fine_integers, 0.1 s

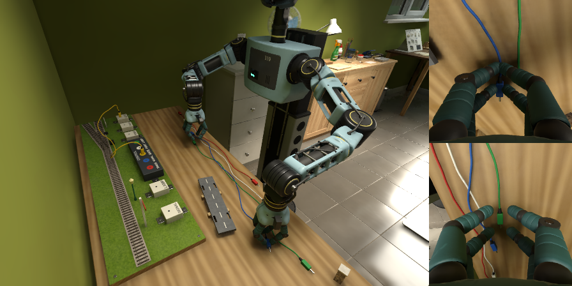R 435 -31 59, -1 0 -100, 99 -12 -1, 18, tips 19 -17 131, 19 17 131, -19 17 131, -19 -17 131. L 469 513 26, -1 0 -100, -89 46 0, 0, tips 19 3 130, 19 -6 133, -19 -12 131, -19 9 130. Base. Camera 818 783 605, -43 -72 -55, -87 50 3
43510,-3109,5933,-23439,-20856,57,1827,1895,-1702,13063,1857,1745,13063,-1857,1696,13089,-1857,-1721,13068,46883,51303,2554,16275,-26812,-36,0,1875,305,13037,1857,-553,13259,-1857,-1163,13083,-1857,935,13030,0,0,0

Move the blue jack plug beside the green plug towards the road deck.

43488,-3111,5940,-23440,-20858,67,1843,1896,-1694,13062,1857,1740,13068,-1857,1690,13094,-1857,-1783,13070,46898,51354,1615,16281,-26853,-52,0,1865,-2676,10794,1857,3999,8975,-1857,3184,9593,-1857,-3252,9552,0,2,0
